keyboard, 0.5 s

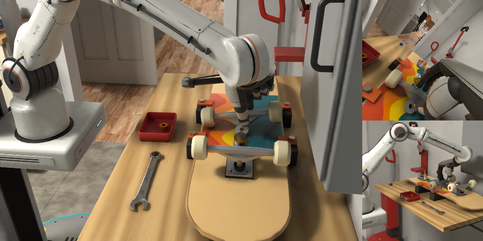R 139 468 849, 17 96 24, 14 -27 95, 35, tips 21 38 176, 34 94 178, 9 94 178, -14 58 89, -31 56 79. Base. Camera 573, -2 50 87, 100 4 0

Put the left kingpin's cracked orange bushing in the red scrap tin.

> a2 r25 index 0 1 0 ring 0 0 3 little 1 -1 2
